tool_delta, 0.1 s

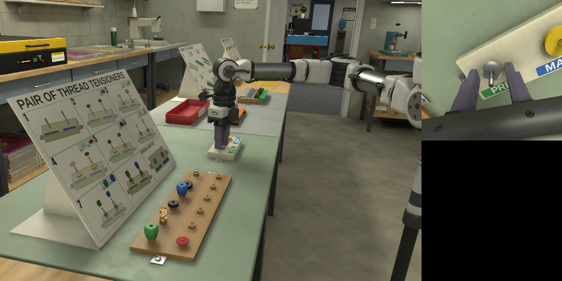R 45 360 1045, -1 100 0, 48 1 88, 36. Camera 399, 1 32 95, 100 -3 0

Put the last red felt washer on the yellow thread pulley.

R500498478
